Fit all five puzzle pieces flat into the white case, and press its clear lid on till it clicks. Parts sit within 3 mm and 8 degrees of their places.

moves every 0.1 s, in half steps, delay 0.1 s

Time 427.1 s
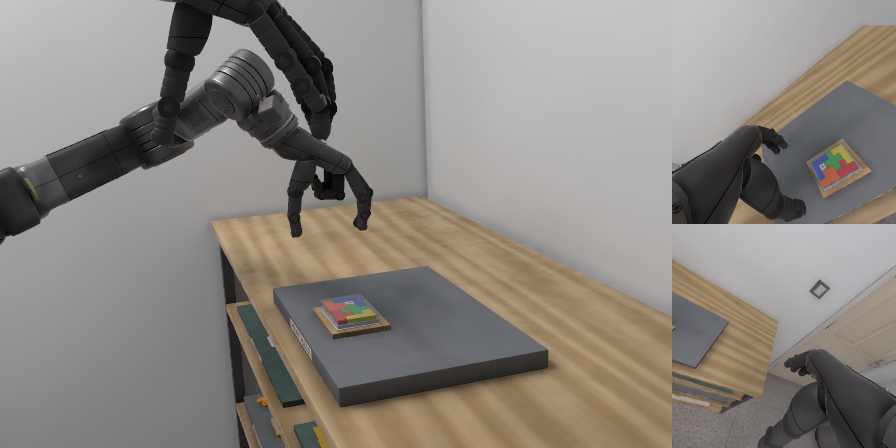C514 R484515393500600500600500505096t515488623i521606624m504606625r487607622l472604602e421512341 L496562503500600500404500471076t515499625i524408626m506408626r490460566l478461560e426534557

done
